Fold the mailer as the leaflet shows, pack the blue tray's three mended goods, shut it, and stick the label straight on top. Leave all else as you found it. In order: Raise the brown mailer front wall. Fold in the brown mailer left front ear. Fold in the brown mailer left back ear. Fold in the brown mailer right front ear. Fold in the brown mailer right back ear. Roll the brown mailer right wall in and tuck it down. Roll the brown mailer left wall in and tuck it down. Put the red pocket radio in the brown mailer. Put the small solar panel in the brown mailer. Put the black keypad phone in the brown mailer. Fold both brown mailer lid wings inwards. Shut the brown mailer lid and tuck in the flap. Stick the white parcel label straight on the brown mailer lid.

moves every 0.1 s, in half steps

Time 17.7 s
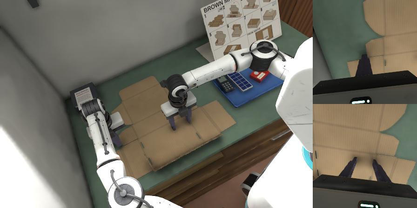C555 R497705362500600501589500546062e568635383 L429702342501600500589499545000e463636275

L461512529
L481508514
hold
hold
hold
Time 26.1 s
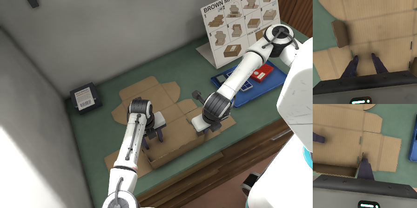C555 R518703351491598519589500545000e579627391 L467705341499600500589500545054e460636267

R441500490
R444502479
R455506471
R466508466
R475508460
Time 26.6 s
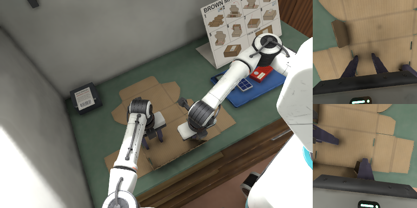C555 R507703344491598519589500545000e569628382 L467705341499600500589500545054e460636267

R481508459
R486506472
R492502493
R503500524493500497500
R513498552491500496500
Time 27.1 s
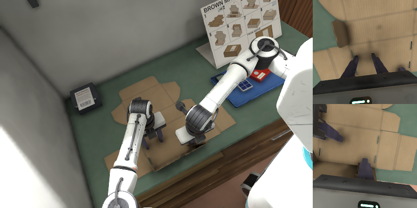C555 R506703340491598518589500545000e566628380 L467705341499600500589500545054e460636267

R519498572489500494500
R523496581489500494500
R523496589491500494500
R522498596491500494500
R523500599491500494500
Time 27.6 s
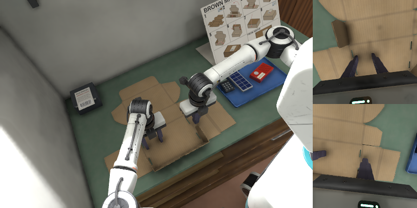C555 R513701365496600507589500545000e581630393 L467705341499600500589500545054e460636267

R523500599491500494500
R516502595491500494500
R510508588491500494500
R504514579
R500516567
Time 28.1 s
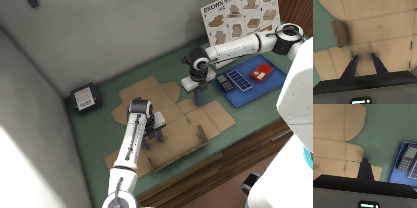C555 R518702389500600500589500545000e591633398 L467705341499600500589500545054e460636267

R499512543
R498506519
R495504507
hold
hold
hold
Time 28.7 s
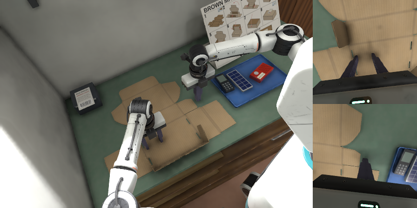C555 R518703392500600500589500545000e592634398 L467705341499600500589500545054e460636267

R490518502
R482530502
R477524497
R476512493
R482506493500498500500
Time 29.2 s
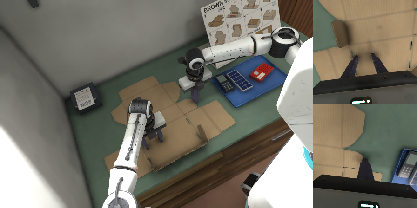C555 R515706392501600501589499545000e589635397 L467705341499600500589500545054e460636267

R483504495498498502500
R483500495
R483492495
R482482493e500482498
R482474492 L498542500
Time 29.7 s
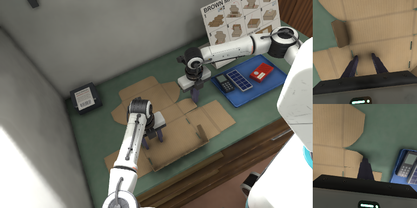C555 R515704392502600501589498545000e588634396 L467705341499600500589500545054e460636267

R477468488
R472464485
R466462483
R459464480
R454472477
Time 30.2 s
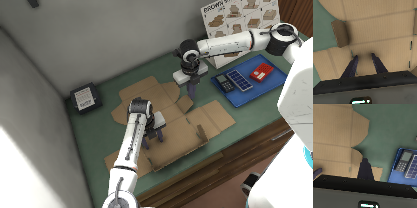C555 R510693390501600501589499545000e583628393 L467705341499600500589500545054e460636267

R450482476
R448492474
R448502474
R450514474
R450526476
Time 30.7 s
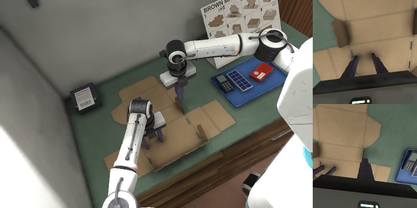C555 R497688383499600501589500545000e572627385 L467705341499600500589500545054e460636267

R457540478
R460542484
R467550489
R476554493
R483550497
